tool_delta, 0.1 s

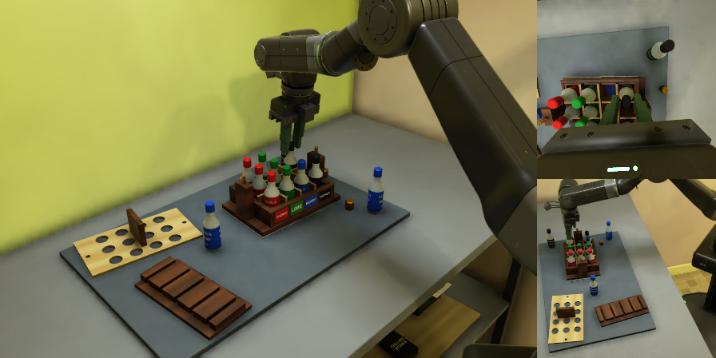R 42 493 1057, -9 99 10, 73 0 68, 27. Base. Camera 621, -1 48 88, 100 2 0

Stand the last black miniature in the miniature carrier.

R500500496500500500500 B500500500
